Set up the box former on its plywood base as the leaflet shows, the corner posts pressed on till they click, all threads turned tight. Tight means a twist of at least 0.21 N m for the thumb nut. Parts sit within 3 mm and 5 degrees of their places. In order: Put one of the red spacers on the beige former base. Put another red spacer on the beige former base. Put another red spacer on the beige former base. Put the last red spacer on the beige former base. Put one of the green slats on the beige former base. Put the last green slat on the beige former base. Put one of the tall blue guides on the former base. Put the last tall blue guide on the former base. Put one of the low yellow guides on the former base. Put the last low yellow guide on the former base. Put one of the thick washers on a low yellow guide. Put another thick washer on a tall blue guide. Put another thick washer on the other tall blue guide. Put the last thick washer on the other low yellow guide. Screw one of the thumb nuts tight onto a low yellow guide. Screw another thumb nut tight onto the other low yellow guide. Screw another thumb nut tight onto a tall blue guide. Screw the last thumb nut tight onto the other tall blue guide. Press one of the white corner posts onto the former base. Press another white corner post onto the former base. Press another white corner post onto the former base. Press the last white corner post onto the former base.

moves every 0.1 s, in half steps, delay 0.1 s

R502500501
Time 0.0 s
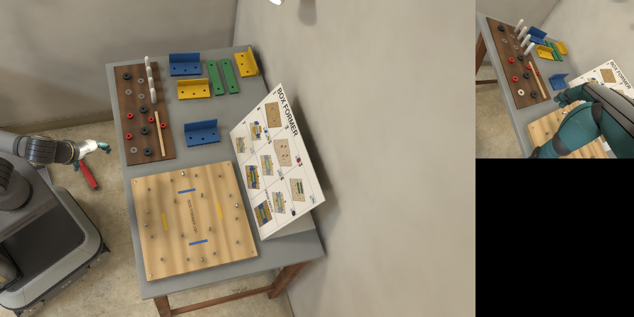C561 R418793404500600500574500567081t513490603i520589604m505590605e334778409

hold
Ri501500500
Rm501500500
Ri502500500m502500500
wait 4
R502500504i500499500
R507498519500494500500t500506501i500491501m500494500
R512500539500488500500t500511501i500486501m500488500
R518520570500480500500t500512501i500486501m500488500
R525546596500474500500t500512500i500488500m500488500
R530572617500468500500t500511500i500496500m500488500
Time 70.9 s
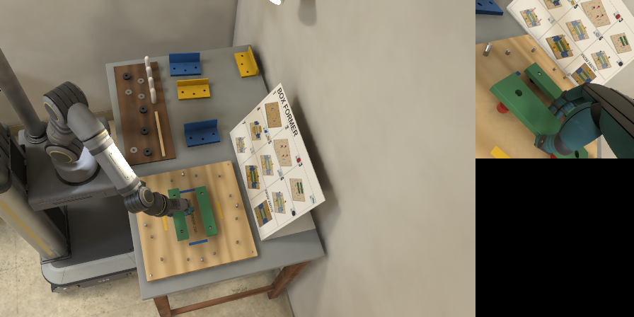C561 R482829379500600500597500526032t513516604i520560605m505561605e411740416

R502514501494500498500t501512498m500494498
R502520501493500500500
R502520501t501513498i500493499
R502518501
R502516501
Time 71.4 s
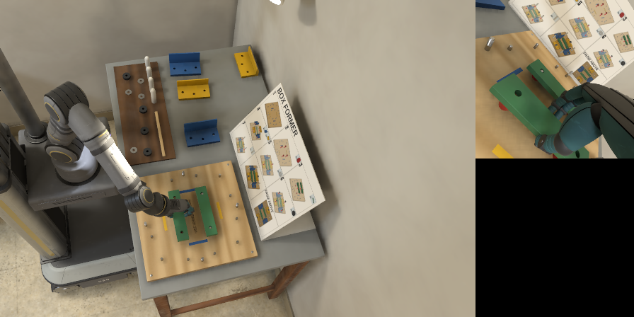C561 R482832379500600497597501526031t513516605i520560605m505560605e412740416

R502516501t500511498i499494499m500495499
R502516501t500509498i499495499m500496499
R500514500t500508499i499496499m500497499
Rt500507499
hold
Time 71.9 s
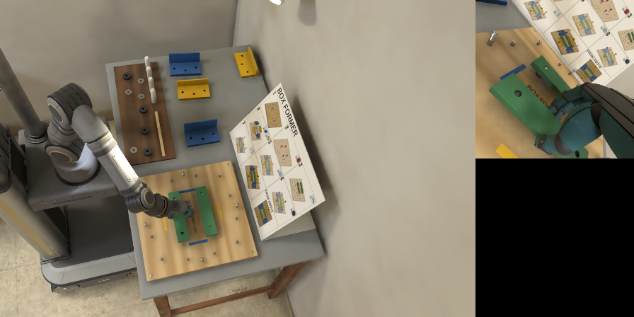C561 R482835380500600497597501525032t512516605i520560605m506561605e413741416

Rt500509498m500496499
Rt501511498i500495499m500495499
Rt501512498
Rt501513498i499493499m500494499
Rt500507499i499497499m500497499
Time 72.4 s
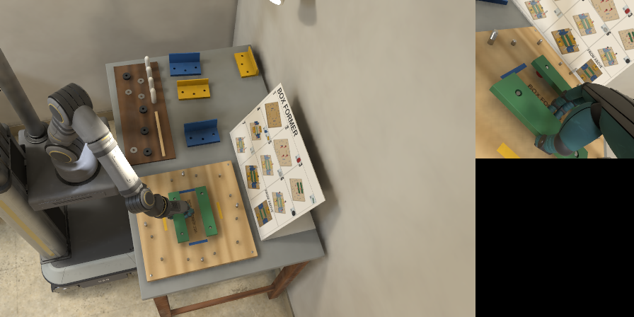C561 R482835379500600497597501525031t513516604i520560605m506561605e414741416

Rt500499500i499500500m500500499
R503498499i500501500m500501500
Rt500498500i500502500m500502500
R502496501t500498500i500502500m500502500
R500494500t500497500i500503500m500503500
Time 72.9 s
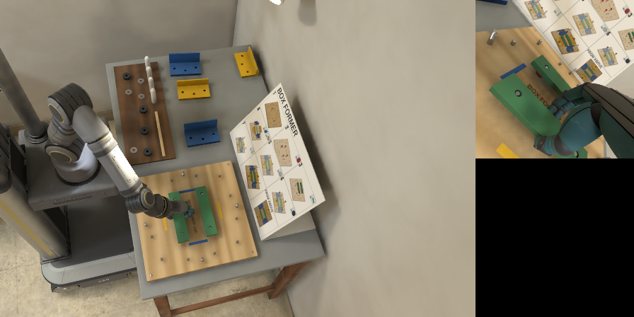C561 R482835379500600497597501526036t513514605i520563605m506563605e414741416

R500480500t500496500i500505500m500505500
R500460500t500497500i500505500
R507442514500506500500
R518434538500520500500
R526440558500532500500
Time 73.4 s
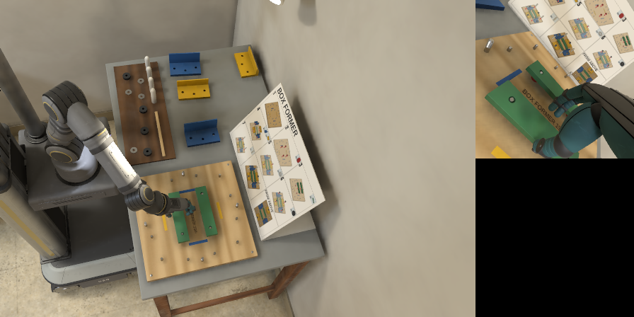C561 R482829380500600497597501524044t512511605i520568605m506567605e410740417

R530454570500538500500
R530468573501540498500
R530476573501538498500
R531480569501536498500
R527484564501534498500
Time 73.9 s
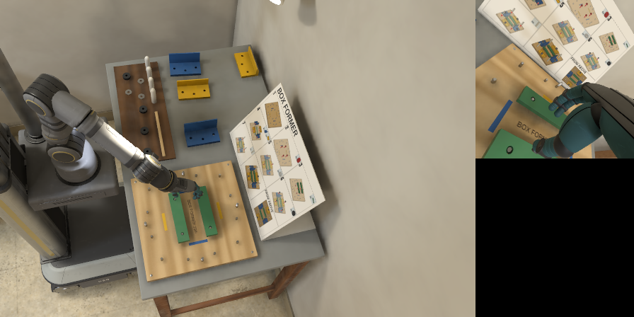C561 R487822393499600497600501501045t512510605i520568605m506568605e399738419

R524488557501530498500
R519490554501528498500
R519492551501528498500
R517492550501528498500
R519492558501532498500
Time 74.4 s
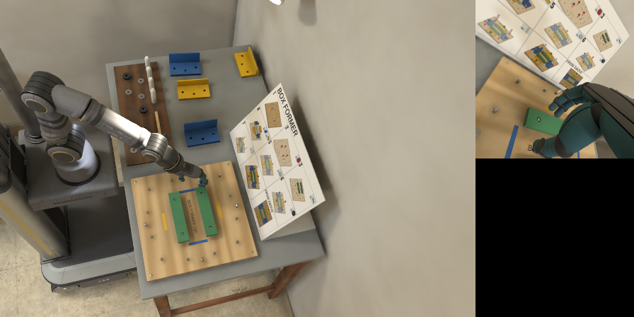C561 R492819405499600497598501480045t512510605i520568605m506568605e397737422

R518492570501538498500
R520492585501544498500
R522490597501552498500
R521490608501558496500
R521490620501564496500
